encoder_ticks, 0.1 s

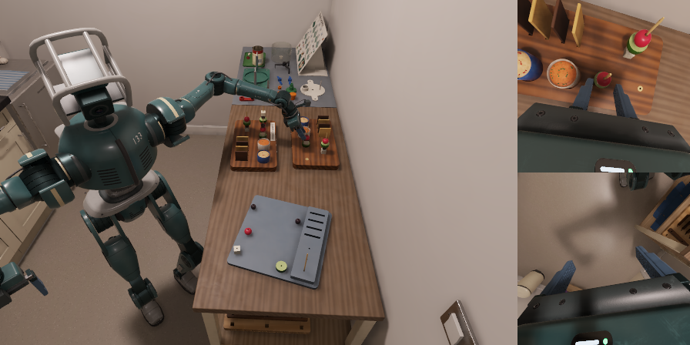R joints 145 87 -122 115 102 -109 29, 333 -417 233, 0 0 -100, 0 100 0, 110. L joints 92 115 -99 85 -99 54 17, 263 754 94, 36 34 -87, 69 -73 0, 38. Torso joints 394. Base. Camera 976 -233 1011, -51 50 -70, 70 72 0
3694,3039,656,3358,3210,807,2381,110,3091,3354,925,3018,924,2660,2244,38,394,0,0,2048

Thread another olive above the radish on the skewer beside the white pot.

3694,3039,656,3357,3210,808,2381,110,3072,3397,964,3109,899,2691,2292,38,394,0,0,2048
